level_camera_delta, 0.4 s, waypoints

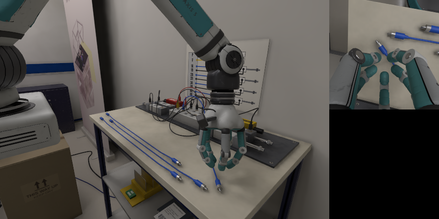R 141 265 389, -1 98 -21, 10 21 97, 28, tips 0 -22 147, 21 -7 147, 13 17 147, -12 18 147, -21 -7 147. Base. Camera 324, 0 30 95, 100 1 0

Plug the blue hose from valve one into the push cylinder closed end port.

R494530482500501501499t500499500i500500500m500499500r499500500l500500499 B500500500
